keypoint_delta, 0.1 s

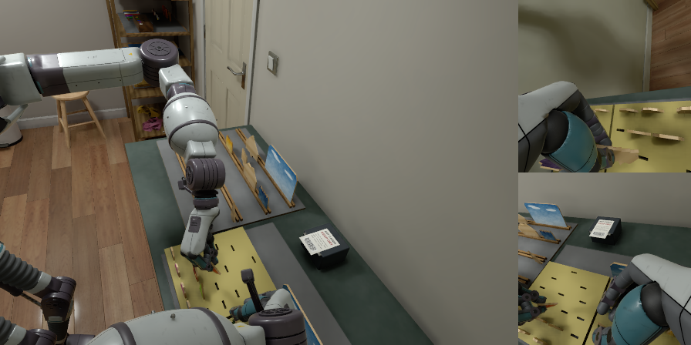R 30 653 345, -56 76 33, 77 34 53, 19, tips 21 38 153, 30 78 154, 6 78 154. L -63 733 511, 39 92 -4, 36 -11 93, 0, tips 21 -47 153, 25 -67 155, 9 -56 78. Base. Camera 881, 6 62 78, 100 -9 0

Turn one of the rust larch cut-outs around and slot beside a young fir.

R500500500504500502497497497t500500501i500500500m500500501 L509500489488504460479500465t501492498i501508497m500500500 B500500500
